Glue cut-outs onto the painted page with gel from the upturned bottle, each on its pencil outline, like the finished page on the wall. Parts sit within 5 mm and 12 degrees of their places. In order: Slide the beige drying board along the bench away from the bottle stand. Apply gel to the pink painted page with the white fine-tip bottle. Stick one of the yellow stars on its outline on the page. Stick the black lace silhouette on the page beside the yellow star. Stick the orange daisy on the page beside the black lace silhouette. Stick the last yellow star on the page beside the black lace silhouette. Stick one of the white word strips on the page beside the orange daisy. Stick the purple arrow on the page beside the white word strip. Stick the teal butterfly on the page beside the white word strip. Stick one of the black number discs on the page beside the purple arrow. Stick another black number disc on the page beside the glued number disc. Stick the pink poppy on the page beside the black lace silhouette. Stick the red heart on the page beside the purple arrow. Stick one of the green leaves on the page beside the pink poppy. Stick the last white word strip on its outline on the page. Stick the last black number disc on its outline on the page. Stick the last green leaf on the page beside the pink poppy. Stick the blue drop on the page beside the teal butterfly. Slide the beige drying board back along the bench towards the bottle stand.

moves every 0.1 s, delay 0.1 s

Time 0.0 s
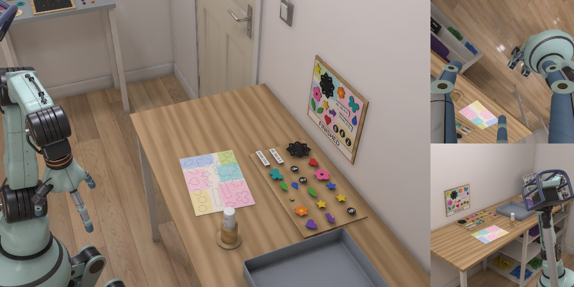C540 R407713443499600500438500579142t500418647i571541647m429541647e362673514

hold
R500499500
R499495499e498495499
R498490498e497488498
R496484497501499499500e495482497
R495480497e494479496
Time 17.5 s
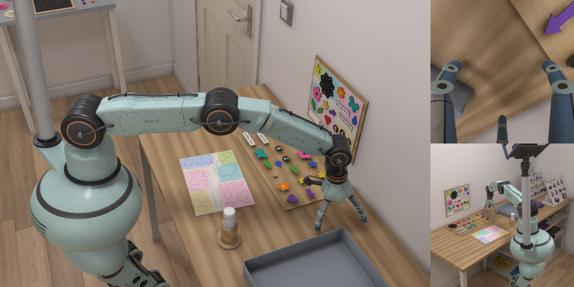C540 R588779493513599495580492559142t500418647i571541647m429541647e498688504

R500506500
R500511500
R500512500
R500510500
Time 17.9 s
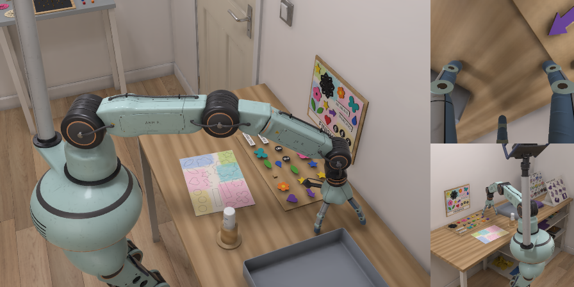C540 R588783493513599495580492559142t500418647i571541647m429541647e498691504

R500508500
R500505501
R497504504
R494504510
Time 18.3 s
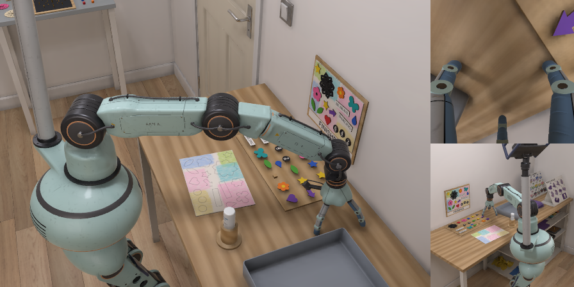C540 R587784494512599495580493559142t500417646i571541647m429541647e499692504

R490503517
R486504523t500502501
R483503528t500503501i503500499
R481503531i504500499
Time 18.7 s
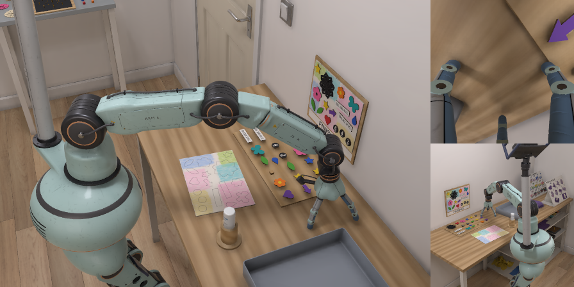C540 R582784502513599495580493559142t500416646i568541647m429541647e497682509

R481503532t500505502i505500499
R481503533
R480503533t500505502i504499498
R480503533t500505502i504499498
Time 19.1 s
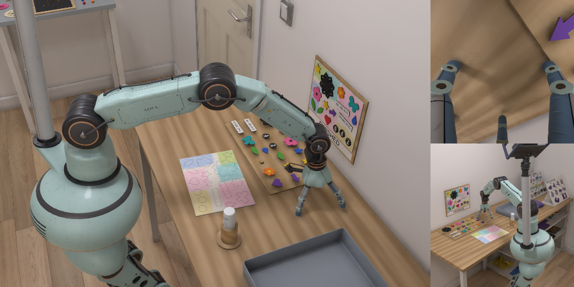C540 R574784516513599495580493559142t500417646i570541647m429541647e495674517

R482503530
R485504526t500505502
R488503520
R491503515i503501499
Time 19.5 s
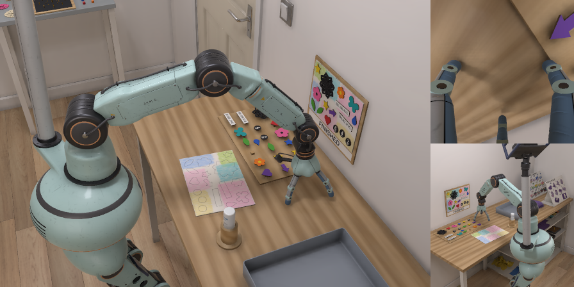C540 R568784526512599494580493560142t500417646i571540646m429541647e493669524

R495503509t500505502
hold
Ri502501499
hold
Rt500501500i499500500
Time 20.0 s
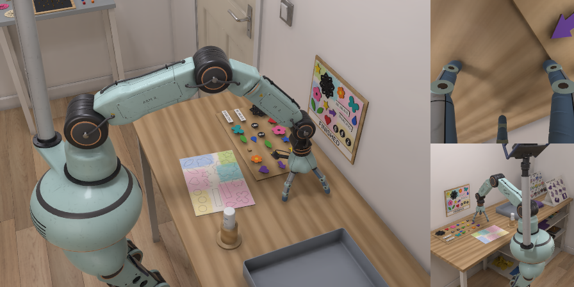C540 R567785528512599494580494560142t500417646i572541646m429541647e492668525

Rt500501500
Rt500501500
Rt500501501
Rt500501501
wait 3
Ri499501501
R499501500t500507500i494497501m505497500
R500491500t500513500i489494500m510494500
R500479499501500499500
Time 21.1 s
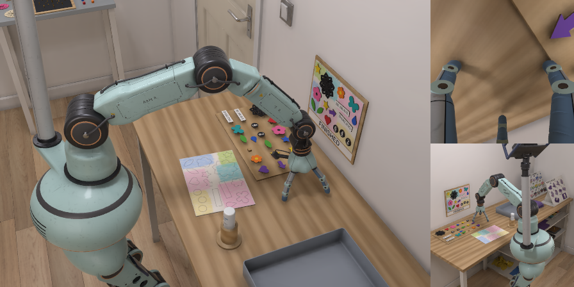C540 R567784528512599495580493559142t500420647i568539647m432540647e492667525

R495472490501498501500t500510500i491495499m509495499
R489474479501496504500t500507500i490495500m509495500
R483480466502494507500t500506500i490494500m509494500
R479487459503493509500t500505500i489494500m510494500
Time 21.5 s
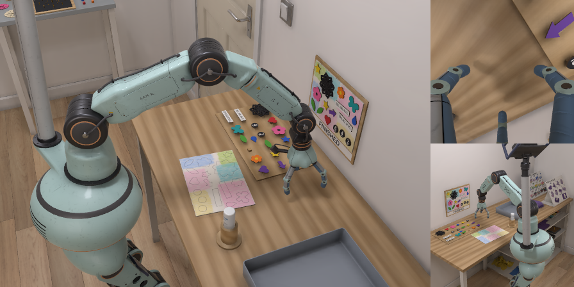C540 R564773523509600497578495563114t500434647i555532647m444533647e488658519

R480493461502494508500t500506500i490494500m509494500
R484496469501496505500t500507500i490494500m510494500
R490498482t500508500i490494499m510494500
Rt500509500i490494495m510494497
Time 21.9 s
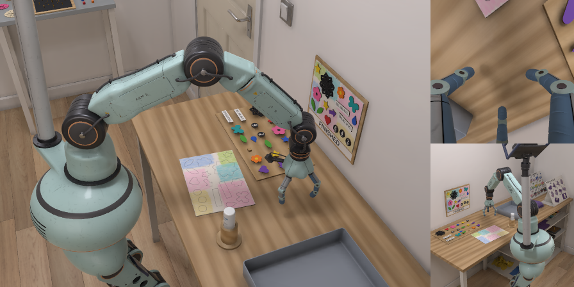C540 R555770507500600500573500568091t500441647i543525647m455526647e487654512

Rt500509500i490494491m510494493
Rt500509500i489494488m510494489
Rt500510498i496498494m507496491
Rt500512492i496498494
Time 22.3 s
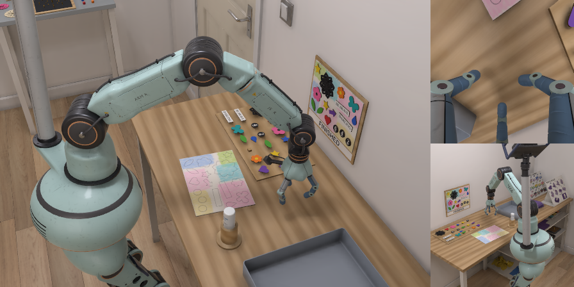C540 R555770507500600500573500568063t500452647i530517636m469518639e487654512

Rt500512489m503499496
Rt500510489i500500499m501500499 B499501500
Rt500511496i491495495m510495494 B495505500
Rt500499502i500500499m500500499 B487512499
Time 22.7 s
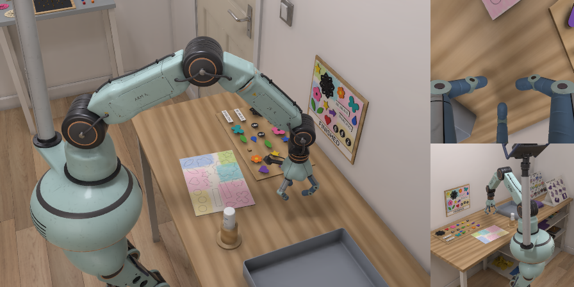C540 R555770507500600500573500568050t500467635i528516633m472516634e486654512

Rt500500498i501500500m499500499 B479520498
Ri504502502 B473527498
B470530498
B469531498
